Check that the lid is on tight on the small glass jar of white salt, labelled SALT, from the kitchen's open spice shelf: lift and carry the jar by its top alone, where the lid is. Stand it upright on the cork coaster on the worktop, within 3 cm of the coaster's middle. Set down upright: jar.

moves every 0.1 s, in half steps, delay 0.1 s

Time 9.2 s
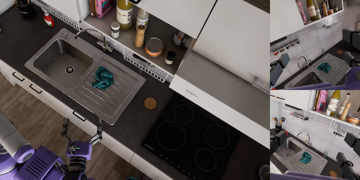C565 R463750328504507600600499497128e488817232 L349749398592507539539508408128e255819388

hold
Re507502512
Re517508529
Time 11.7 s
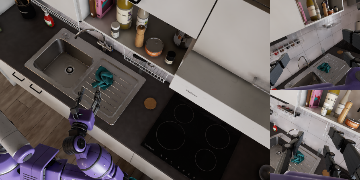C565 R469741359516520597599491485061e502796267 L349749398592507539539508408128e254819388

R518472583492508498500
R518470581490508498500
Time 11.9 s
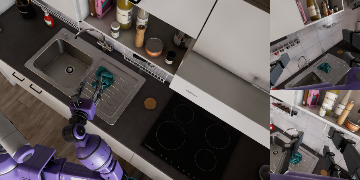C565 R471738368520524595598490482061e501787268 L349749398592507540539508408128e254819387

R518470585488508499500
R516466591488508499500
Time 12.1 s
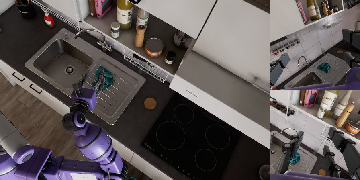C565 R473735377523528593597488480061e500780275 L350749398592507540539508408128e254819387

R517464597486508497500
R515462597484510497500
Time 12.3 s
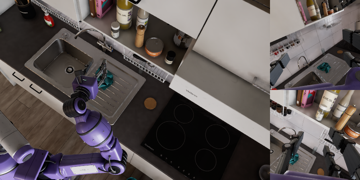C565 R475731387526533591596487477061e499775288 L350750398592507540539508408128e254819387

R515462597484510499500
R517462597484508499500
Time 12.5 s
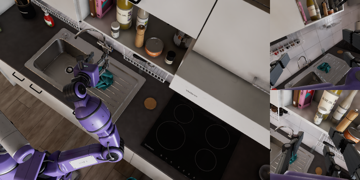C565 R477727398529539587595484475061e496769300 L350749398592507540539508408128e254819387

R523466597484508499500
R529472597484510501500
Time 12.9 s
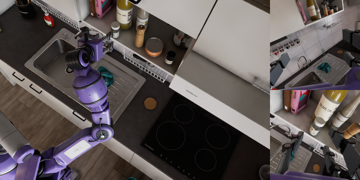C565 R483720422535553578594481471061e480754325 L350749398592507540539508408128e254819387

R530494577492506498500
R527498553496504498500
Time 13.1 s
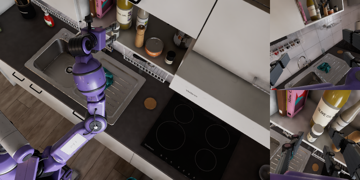C565 R485720428536555575593480470061e476752329 L349750398592507540539508408128e254819387

R518500531500502498500
R509500514
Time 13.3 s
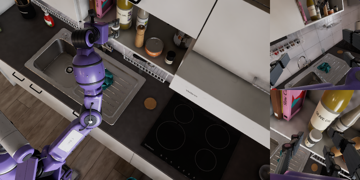C565 R488719433537556574593479470061e470750333 L349750398592507539539508408128e254819387

hold
R500498502500500500500
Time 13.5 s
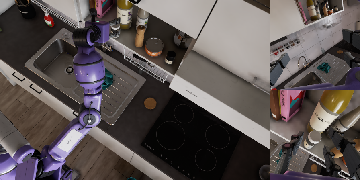C565 R489719434537556574593479469061e469749334 L350749398592507539539508408128e254819387

R500500502
hold
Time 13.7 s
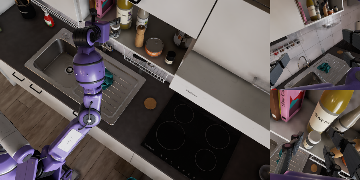C565 R489719435537556574593479469061e469749335 L349749398592507539539508408128e254819387

hold
R502504504
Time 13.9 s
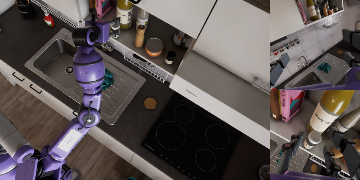C565 R488719435537556574593479469061e469749335 L349750398592507539539508408128e254819387

R504506508
R509512516
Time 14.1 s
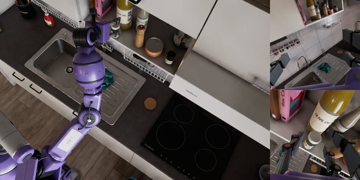C565 R489720435537556574593479469061e469749335 L349749398592507539539508408128e254819387

R513516521
R515518523
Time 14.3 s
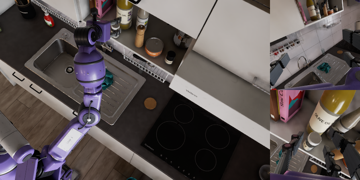C565 R490722438537556574593479469060e468750336 L349749398592507539539508408128e254819387

R515516521
R511512515
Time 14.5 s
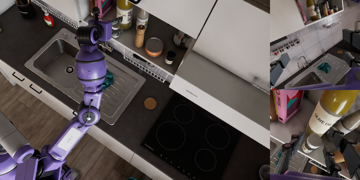C565 R491723440537556574593479469061e468750337 L349750398592507539539508408128e254819387

R507508512502502498500
hold
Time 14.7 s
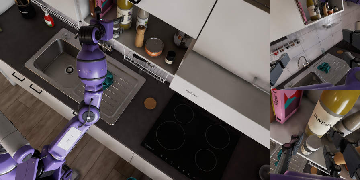C565 R493724441537556574593479469061e468751338 L350749398592507539539508408128e254819387

R500502502500500500500
hold
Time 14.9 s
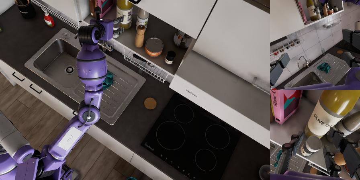C565 R493725442538556574592478469061e468751338 L349749398592507539539508408128e254819387

R500500500500500500468
hold
hold
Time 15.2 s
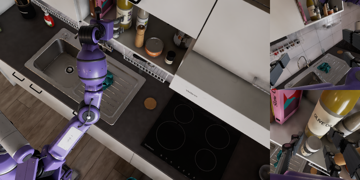C565 R493725442538556574592478469061e468751338 L350749398592507539539508408128e254819387

hold
hold
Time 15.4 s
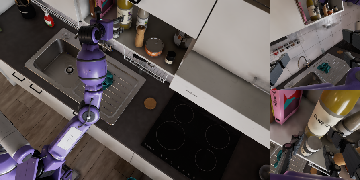C565 R493725442538556574592478469047e468751338 L349749398592507539539508408128e254819387

hold
hold
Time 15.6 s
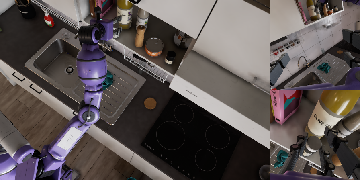C565 R493725442538556574592478469038e468751338 L349749398592507539539508408128e254819387

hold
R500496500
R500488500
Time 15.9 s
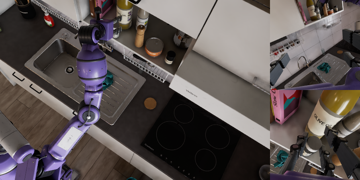C565 R493725442538556574592478469038e468752338 L349749398592507539539508408128e254819387

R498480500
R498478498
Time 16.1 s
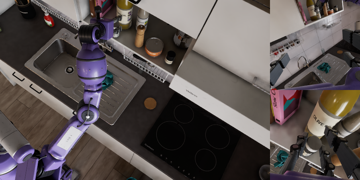C565 R493723442538556574593479469038e467751338 L350749398592507539539508408128e254819387

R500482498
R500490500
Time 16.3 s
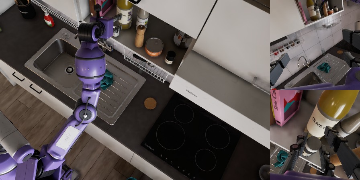C565 R493721442538556574593478469039e465749339 L349749398592507539539508408128e254819387

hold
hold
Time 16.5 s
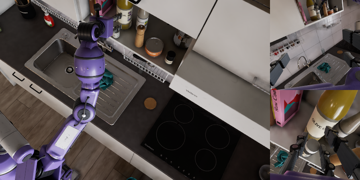C565 R492720442538556574592478469039e463748339 L349749398592507539539508408128e254819387

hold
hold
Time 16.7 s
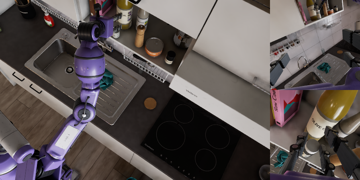C565 R493720442538556574592478469039e463748339 L350750398592507539539508408128e254819387

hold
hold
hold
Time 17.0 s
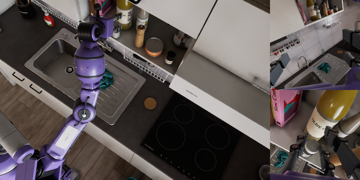C565 R493720442538556574592478469039e463748339 L349749398592507539539508408128e254819387

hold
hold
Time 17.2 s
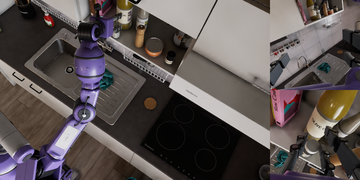C565 R493720442538556574592478469038e463748339 L349749398592507539539508408128e254819387

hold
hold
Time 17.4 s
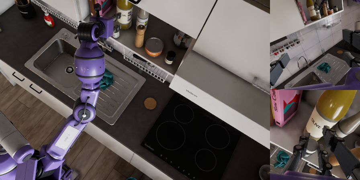C565 R493720442538555574592478468029e463748339 L350749398592507539539508408128e254819387

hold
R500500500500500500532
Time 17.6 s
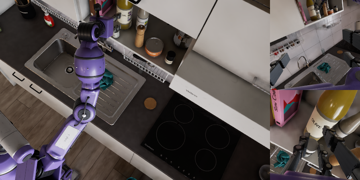C565 R493720442538556574592478469029e463748339 L349749398592507539539508408128e254819387

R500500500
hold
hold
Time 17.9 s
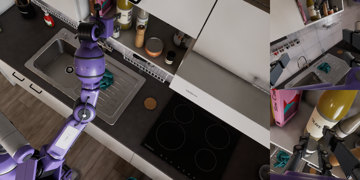C565 R493720442538556574592478469029e463748339 L350750398592507539539508408128e254819387

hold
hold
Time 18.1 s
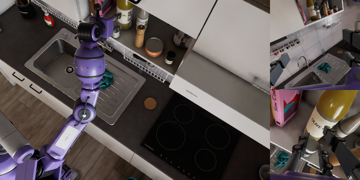C565 R493720442538556574592478468038e463748339 L349749398592507539539508408128e254819387

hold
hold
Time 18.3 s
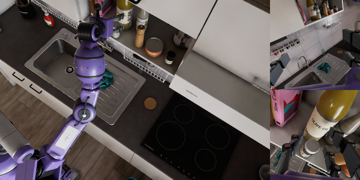C565 R493720442538556574592478469061e463748339 L349749398592507539539508408128e254819387

R500504500
R498512500
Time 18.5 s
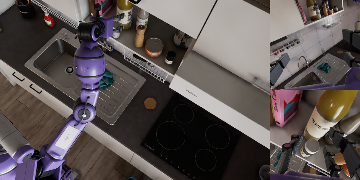C565 R493720442538555574592478469061e463748339 L349749398592507539539508408128e254819387

R500518500
R500520500500498502500
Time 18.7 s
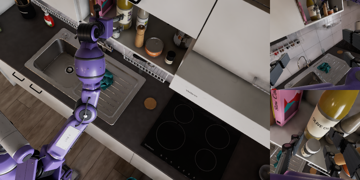C565 R492722442538555574592478468061e465749339 L349749398592507539539508408128e254819387

R500516500
hold
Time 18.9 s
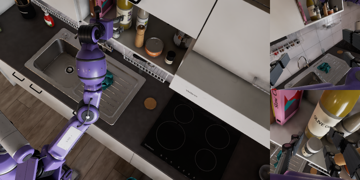C565 R492724442537556574593479469061e467751338 L350750398592507539539508408128e254819387

R498502500498500500500
R498500500498500500468
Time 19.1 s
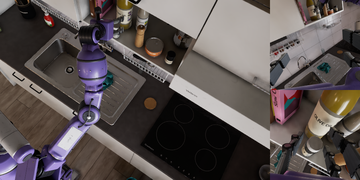C565 R493724442537556574593479469061e468751338 L350749398592507539539508408128e254819387

hold
hold
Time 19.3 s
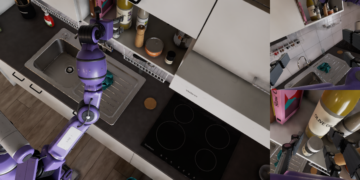C565 R492724442537556574593479469061e467751338 L349749398592507539539508408128e254819387

hold
hold
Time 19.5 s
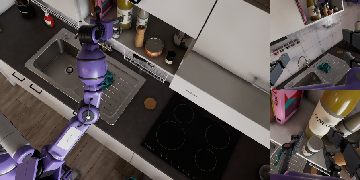C565 R492724442537556574593479469061e467751338 L349749398592507539539508408128e254819387

hold
hold
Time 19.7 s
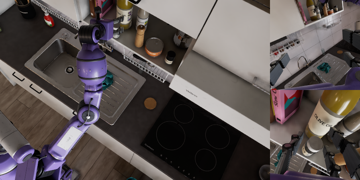C565 R492724442537556574593479469050e467751338 L350749398592507539539508408128e254819387

hold
hold
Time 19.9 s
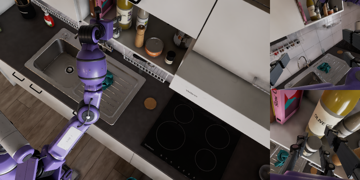C565 R492724442537556574593479469038e467751338 L349749398592507539539508408128e254819387

hold
R500500500
R500492500
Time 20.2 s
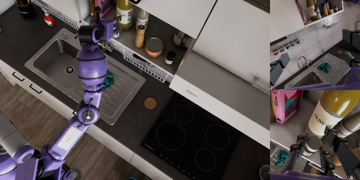C565 R492724442537556574593479469038e467751338 L349749398592507539539508408128e254819387

R500484500
R498478500
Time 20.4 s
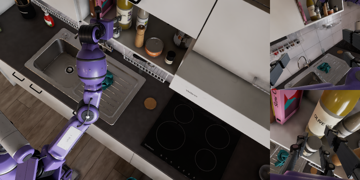C565 R493724442537556574593479469038e467751338 L350750398592507539539508408128e254819387

R498478498
R498486498
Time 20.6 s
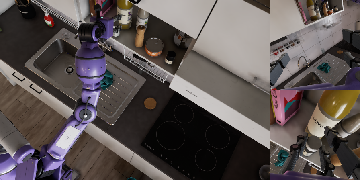C565 R492721442537557574593479469038e463748339 L349749398592507539539508408128e254819387

R500494500
hold
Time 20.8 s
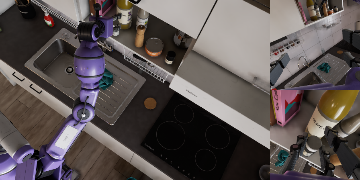C565 R492720442537556574593479469038e463747339 L349749398592507539539508408128e254819387

hold
R493500488
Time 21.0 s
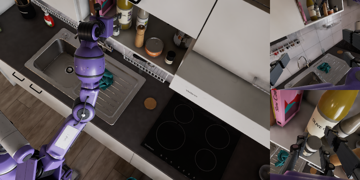C565 R492720442537556574593479469038e463747339 L350750398592507539539508408128e254819387

R487498475
R478498451
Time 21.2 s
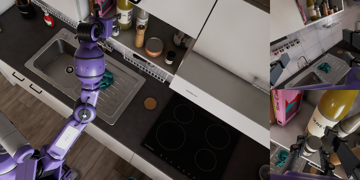C565 R491720440538556574593478469038e464748339 L349750398592507539539508408128e254819387

R469502431
R464514418500500500500
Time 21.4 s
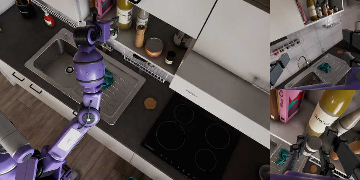C565 R488720434538556574592478469038e468749335 L349749398592507539539508408128e254819387

R470530413e562534447
R489558428498502502500
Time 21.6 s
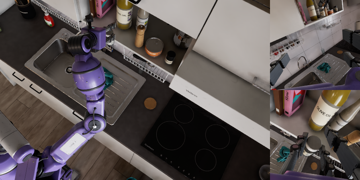C565 R485722425539555574592478468038e475752329 L349749398592507539539508408128e254819387

R513584447
R530598464496504502500
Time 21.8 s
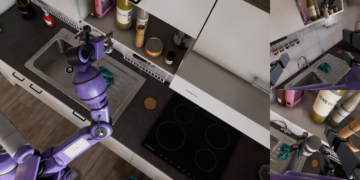C565 R484729417539555574592478467038e482757323 L349750398592507539539508408128e255819388

R537604474498504502500
R537606480498504502500
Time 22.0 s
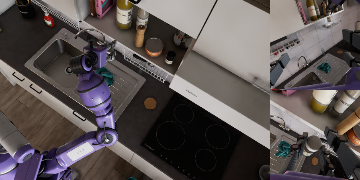C565 R488740414540555573591478466038e489764317 L350750398592507539539508408128e255819388

R537604478498504502500
R539602478498504500500
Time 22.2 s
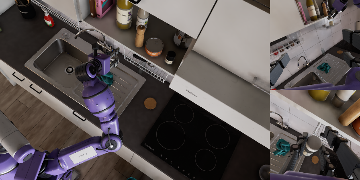C565 R492751412541555572591479465038e494771312 L350749398592507539539508408128e255819388

R539602478498504500500
R539604478498506502500
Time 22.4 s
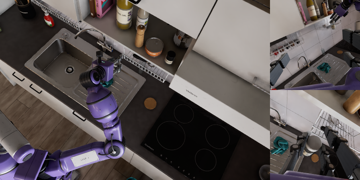C565 R496763409543555572590478463038e498778306 L349749398592507539539508408128e255819388

R539602478
R537602478500504500500
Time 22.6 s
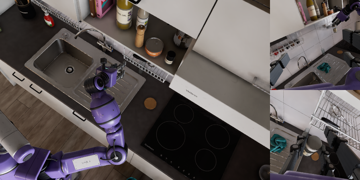C565 R501774407544556571590479461038e501783299 L350749398592507539539508408128e255819388

R537602478500506500500
R539602480498506500500
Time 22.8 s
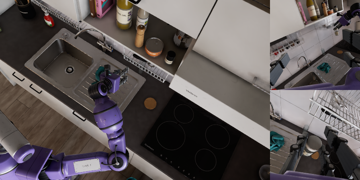C565 R505785405545555570589479460038e502789293 L349749398592507539539508408128e255819388

R541602482498504500500
R543602488498504500500
